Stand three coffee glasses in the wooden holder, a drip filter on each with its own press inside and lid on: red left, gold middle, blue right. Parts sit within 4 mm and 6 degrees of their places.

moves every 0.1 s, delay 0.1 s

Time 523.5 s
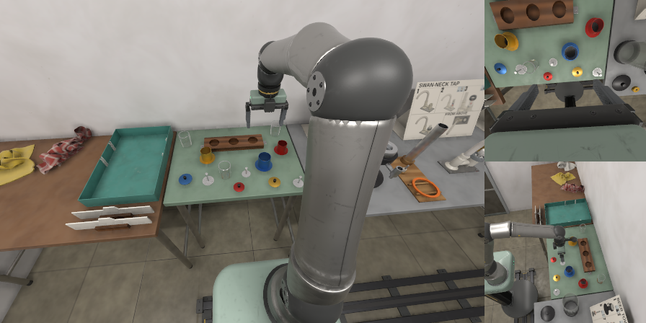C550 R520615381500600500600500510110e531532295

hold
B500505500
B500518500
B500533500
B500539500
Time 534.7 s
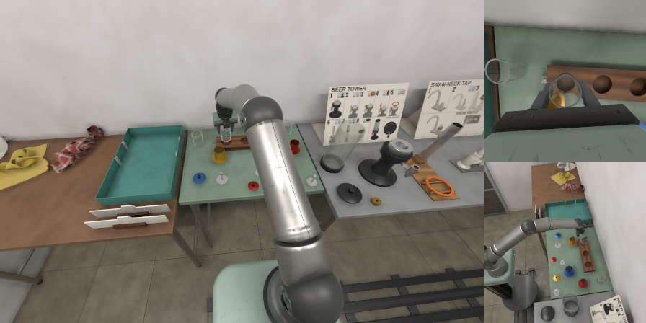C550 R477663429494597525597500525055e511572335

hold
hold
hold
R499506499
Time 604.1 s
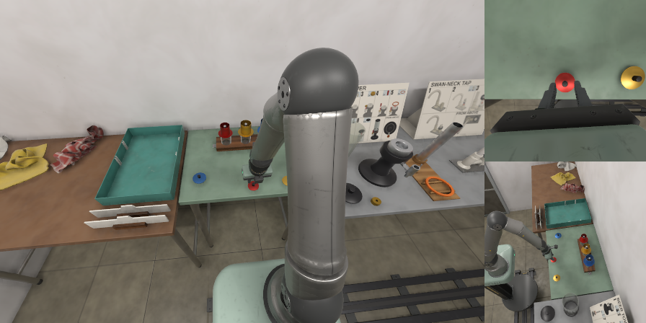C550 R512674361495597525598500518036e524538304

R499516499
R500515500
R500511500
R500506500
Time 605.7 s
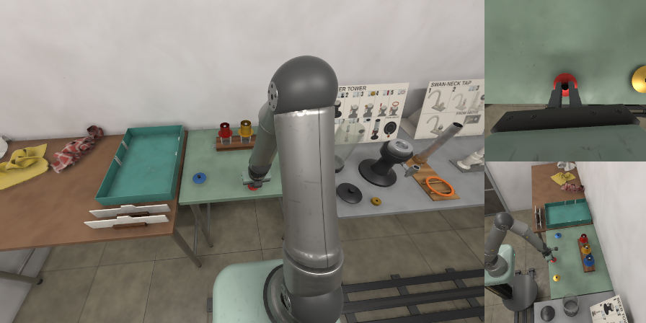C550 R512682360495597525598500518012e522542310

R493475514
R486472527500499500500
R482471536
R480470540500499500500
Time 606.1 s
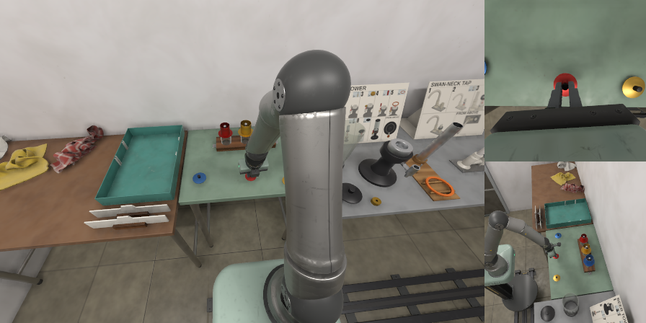C550 R508671369495597525598500519012e523539305

R478472542500498500500
R478473542
R478474543501499500500
R478475544501498500500
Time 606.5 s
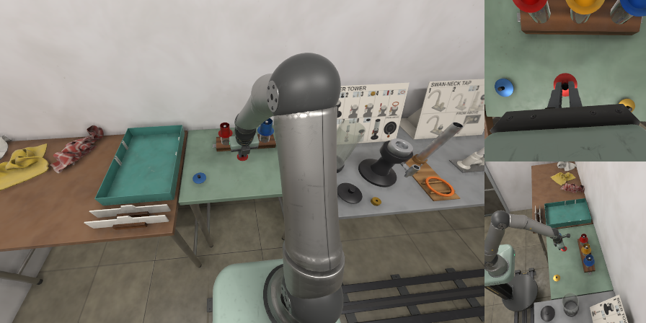C550 R498658387495597525598500520012e521540307

R478476544
R478477544500498500500
R477478545
R477481545501499501500
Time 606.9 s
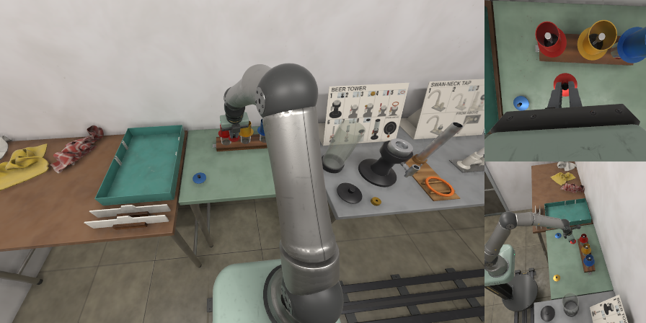C550 R488647407494597525597500523012e518547315

R478485542501499501500
R481489537
R486497528501499500500
R491502519
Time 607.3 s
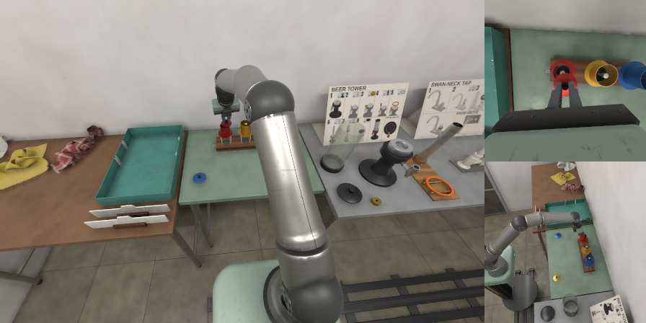C550 R480642424494597525597500524012e513559326

R495504510
R498505504
R500503501
hold
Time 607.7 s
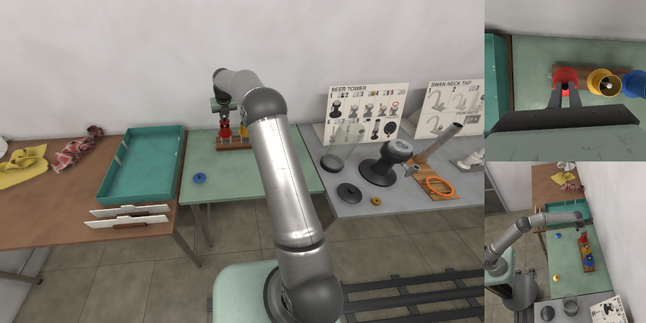C550 R478643428493597525597500525012e511564330

hold
R500505500
R499509500
R499512499
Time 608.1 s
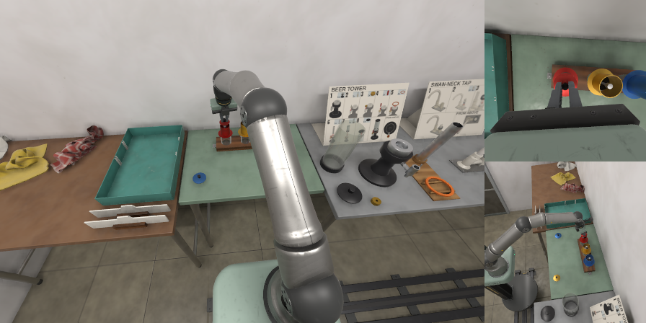C550 R478645428493596525597500525012e511565330

R500511499
R500508500
R500504501
R500501500
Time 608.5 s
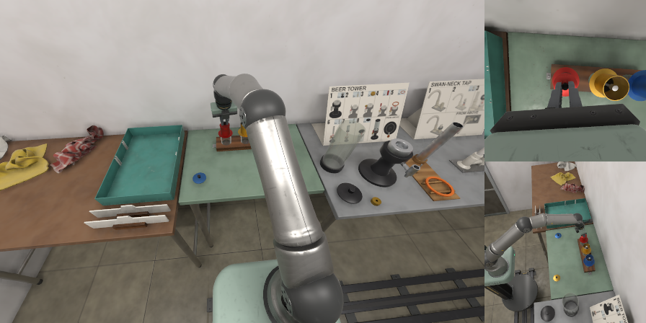C550 R477649427493596525597500525012e511566331

hold
hold
R500501500500500500513
hold
hold
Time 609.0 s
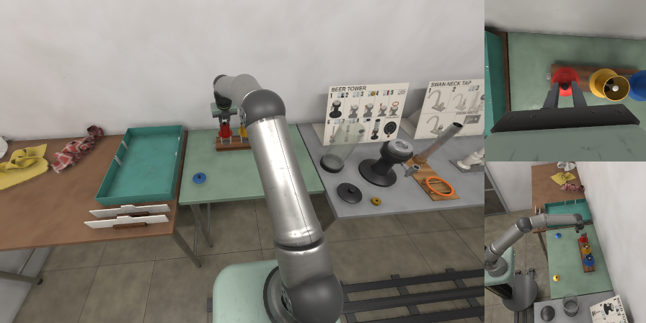C550 R477649427493596525597500525025e511566331

hold
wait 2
R500491500
R501482499
R508480493
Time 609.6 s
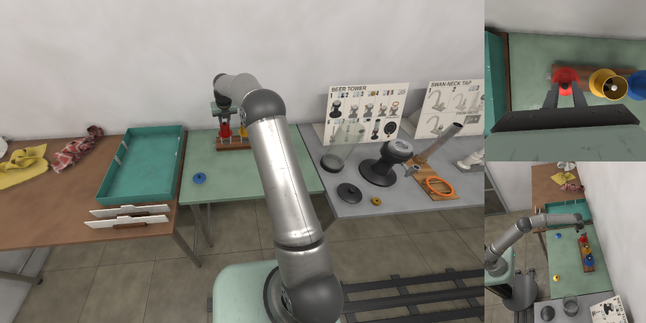C550 R477647427493596525597500525025e511566331

R518485486500501500503
R530494477500503500500
R538503470499504500503e522470479
R541510467499505500500
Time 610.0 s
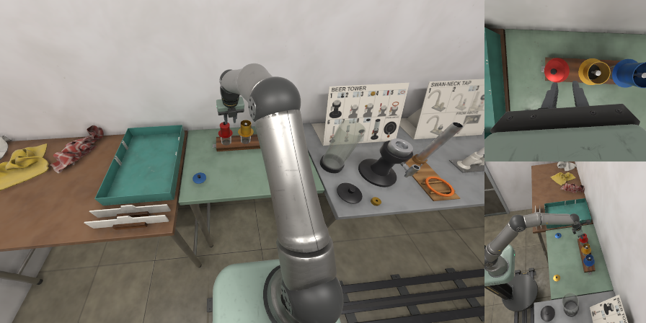C550 R487642420494596526598500522032e515556325

R542513467500505500503
R540514467500505500500
R541515468499506500500
R541516468499506500500
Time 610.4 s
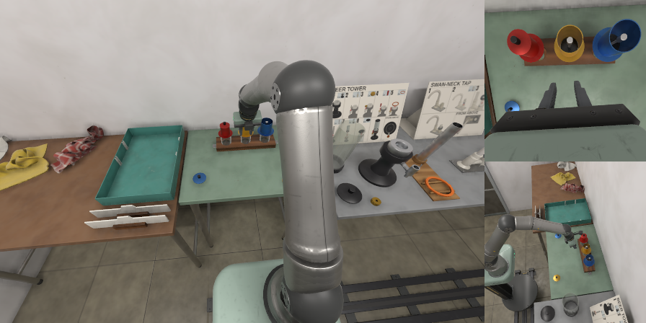C550 R505648405496596526599500514035e524546315

R540517468500506499500
R540518468500507499500
R540519469499507500500
R540519469499506500500
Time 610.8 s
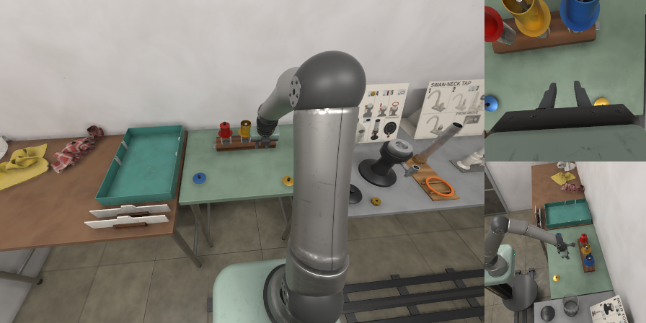C550 R523656391499596526600500504035e530540308

R540520468500505500500
R539521469500505500500
R538521470500505500500
R533520473499504500500
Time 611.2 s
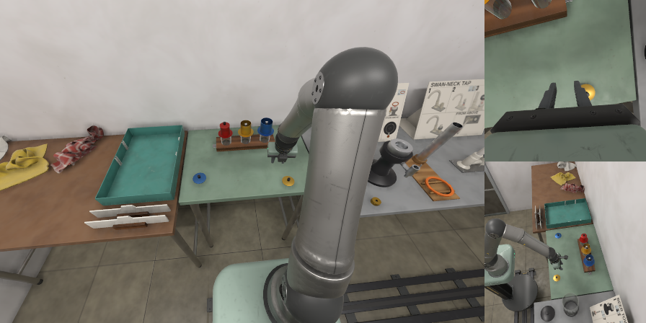C550 R541665378501596526600500496035e537538305

R528518477499503500500
R521515484500502500500
R513512490
R507508494500501499500
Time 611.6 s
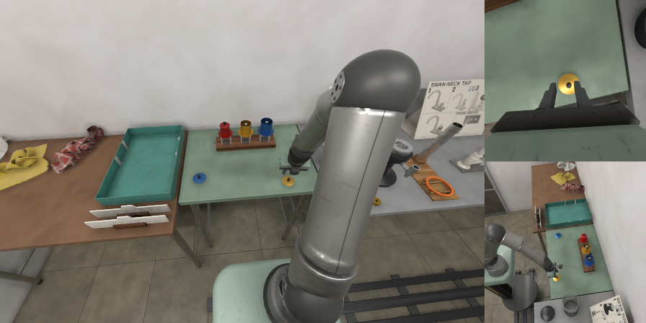C550 R552672369501597526600501492035e545539306

R504505497
hold
R501501500
hold
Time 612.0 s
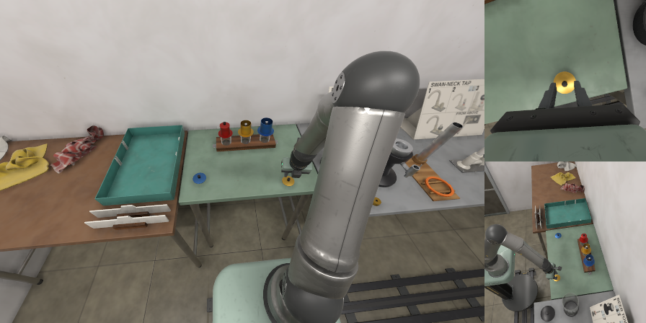C550 R554674368502597526600500492035e546539307

hold
R499507499
R498514499
R498517500
R500516500
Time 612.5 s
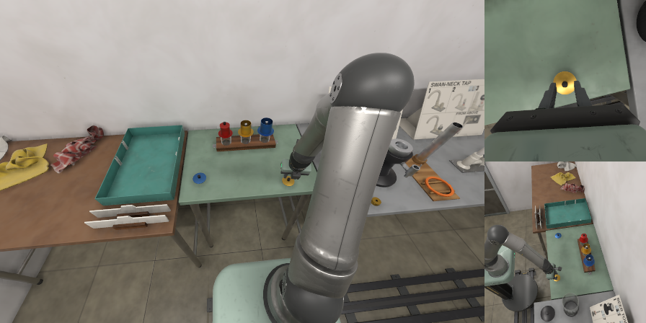C550 R553677367503597526600500492035e546541309

R500511499
R500505500
R500502500
hold
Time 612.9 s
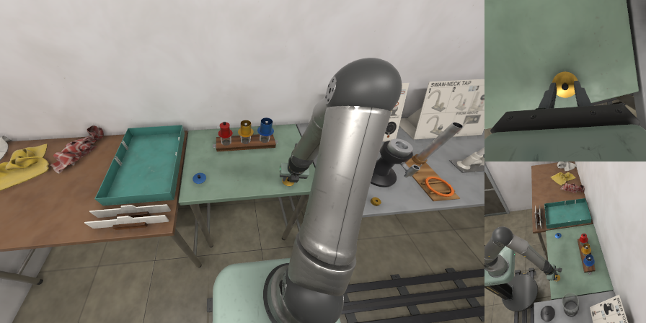C550 R553682367503597526600500492035e546544313

hold
R500500500500500500473
hold
hold
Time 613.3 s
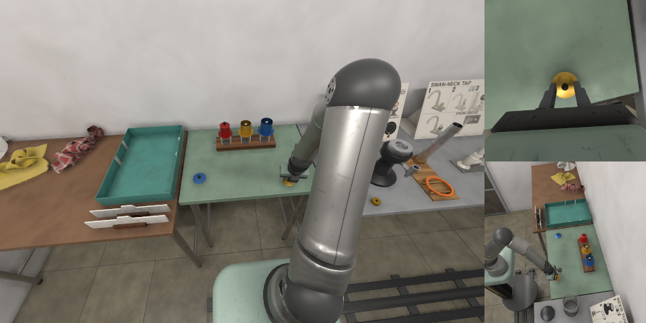C550 R553682367503597526600500492030e547544313

hold
hold
R500500500500500500495
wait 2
R500491500
R498482502
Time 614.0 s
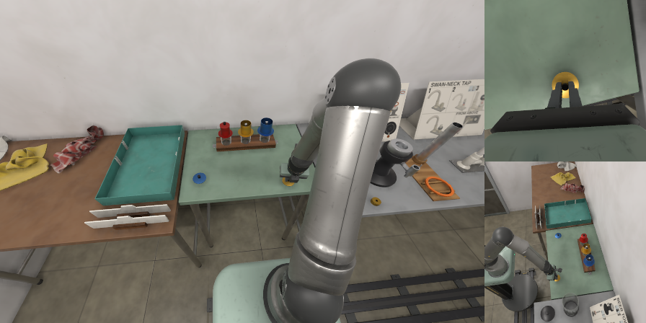C550 R553682367503597526600500492012e547544313

R491473510500499500500
R484468521500498500500
R478467529500497500500
R475470533500497500500
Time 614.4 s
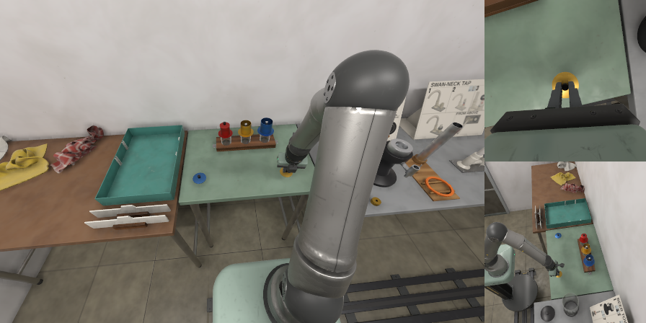C550 R548670374502596526600500494012e543539307

R473473535500496500500
R472474536500495500500
R472476537500495501500
R472477537500495501500
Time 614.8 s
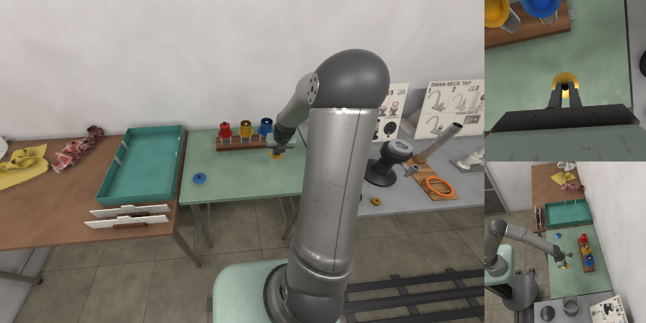C550 R536657389500597526600500500012e536539307

R472478537500495500500
R471479538500496500500
R470480539501496500500
R470482538501495500500
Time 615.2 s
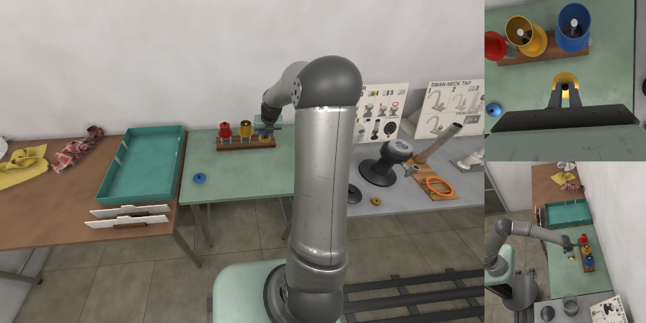C550 R523648406498597525600500507012e532543313

R470484538500496500500
R471486539500497500500
R474491535501497500500
R478495528501497500500
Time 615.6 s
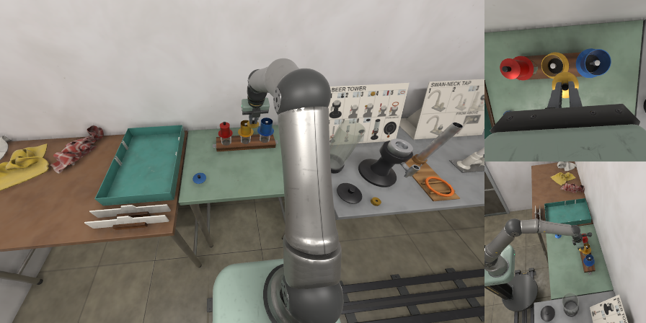C550 R510641422497597525599500513012e527552322

R484501520
R490505513
R496506507
R499504503
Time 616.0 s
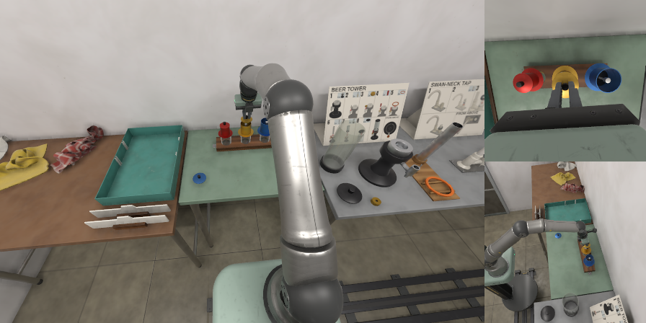C550 R504642430496597525599500515012e523560329

hold
R500501500
hold
hold
hold
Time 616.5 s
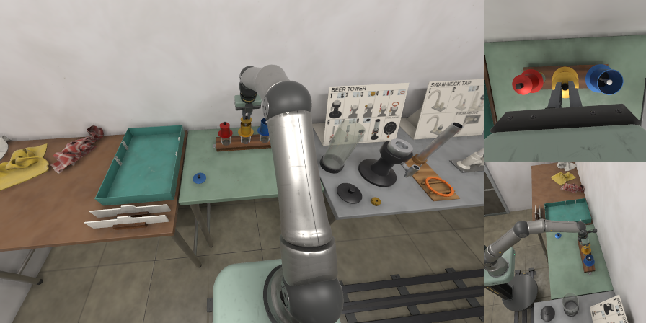C550 R504643431496597526599500515012e523561330

R499504499
R498509499
R499511499
R500511500
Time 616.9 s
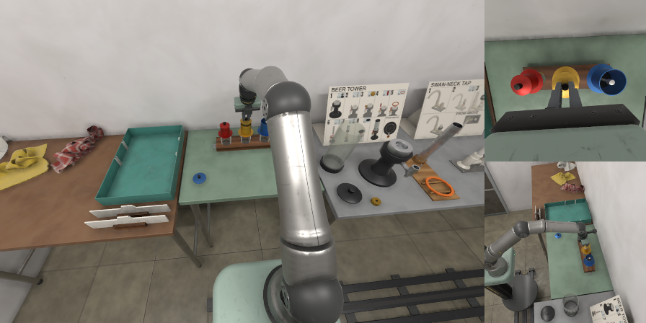C550 R504645430496597526599500515012e523561330

R500508500
R500505500
hold
hold
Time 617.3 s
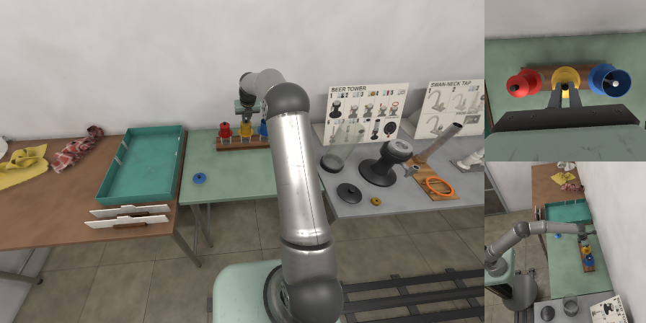C550 R504648430496597526599500515012e523562331

R500500500500499500513
hold
R500500500
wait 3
R500492500
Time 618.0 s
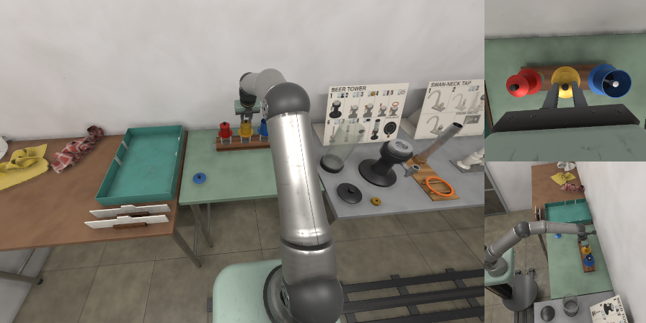C550 R504648430496597526599500516025e523562331

R500482500
R499472499
R497470497500500500503
R487483487500499500500
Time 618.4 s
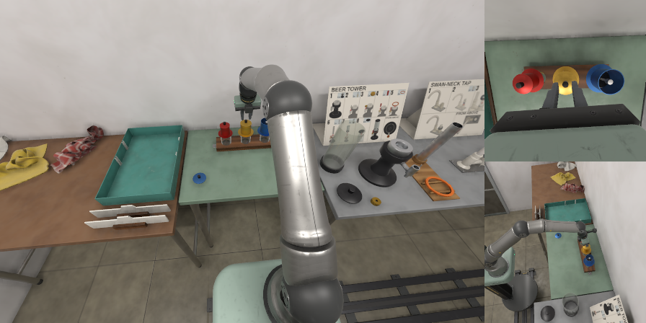C550 R504641430496597526599500516025e523560329

R477501476500498500503
R470512468500496500500
R469516465500495500504
R468519465500495500500
